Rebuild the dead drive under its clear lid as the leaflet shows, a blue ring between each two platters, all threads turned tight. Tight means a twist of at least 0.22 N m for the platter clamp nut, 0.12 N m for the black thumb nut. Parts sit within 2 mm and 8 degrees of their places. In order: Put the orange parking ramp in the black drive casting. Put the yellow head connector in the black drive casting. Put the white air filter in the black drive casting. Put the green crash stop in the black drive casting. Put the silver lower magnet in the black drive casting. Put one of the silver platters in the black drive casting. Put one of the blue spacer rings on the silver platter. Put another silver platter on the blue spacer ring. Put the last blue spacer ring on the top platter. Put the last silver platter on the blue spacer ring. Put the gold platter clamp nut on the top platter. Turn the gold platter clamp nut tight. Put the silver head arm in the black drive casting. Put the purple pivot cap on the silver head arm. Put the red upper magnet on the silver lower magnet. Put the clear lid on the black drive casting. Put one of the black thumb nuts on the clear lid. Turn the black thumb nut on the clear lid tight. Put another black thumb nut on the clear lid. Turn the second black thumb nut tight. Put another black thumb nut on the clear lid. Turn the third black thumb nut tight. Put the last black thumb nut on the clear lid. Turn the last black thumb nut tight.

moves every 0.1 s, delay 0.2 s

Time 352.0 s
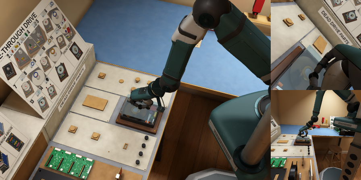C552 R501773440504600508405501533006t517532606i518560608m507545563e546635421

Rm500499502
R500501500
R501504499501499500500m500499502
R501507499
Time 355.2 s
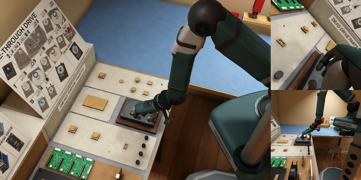C552 R505777424501600504404500527015t517526606i517568607m507544574e542637414

R507515469497497501500
R507514474497497501500
R505510482
R502505491499499500500
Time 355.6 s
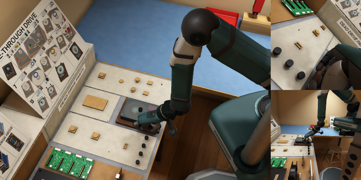C552 R508782413500600501403500524015t517526606i517568607m507544574e537642409

hold
hold
hold
R497505500
R495510501
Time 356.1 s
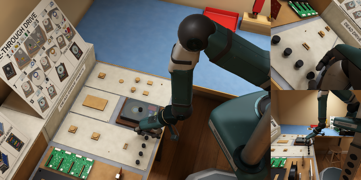C552 R508784411500600500403500523015t517526606i517568607m507544574e536643408

R496513501
R498512501
R501508500
R500503500
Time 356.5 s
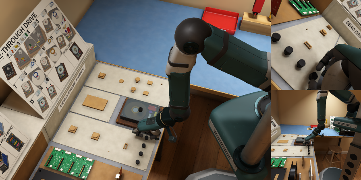C552 R507788411500600500403500523015t517526606i517568607m507544574e534647409

hold
R500500500
Rt500505500i500495500
hold
hold
